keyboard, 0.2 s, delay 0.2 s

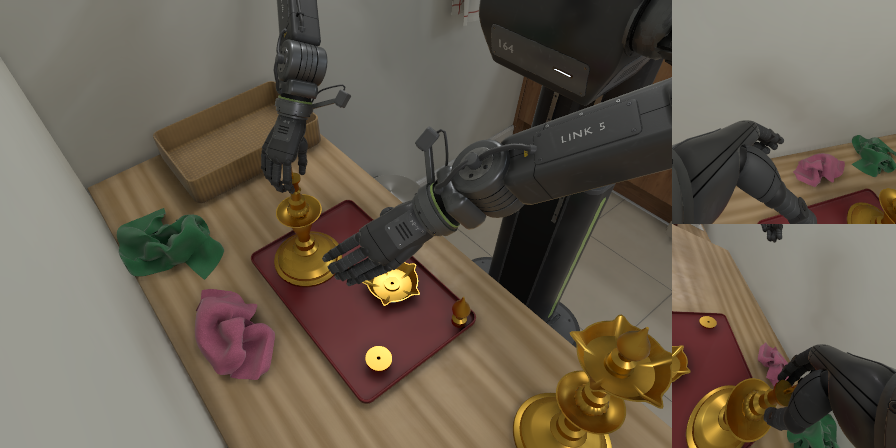R -123 612 660, 0 100 2, -45 2 -89, 36, tips 13 15 104, 18 63 106, 3 64 105, -10 59 102, -23 63 92. L -11 517 429, -42 77 48, 75 0 66, 81, tips 13 10 103, 18 -89 104, 3 -89 105, -11 -90 102, -24 -88 86. Base. Camera 1696, -6 75 66, 100 8 0

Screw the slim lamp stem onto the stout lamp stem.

R> q20 middle 0 -1 0
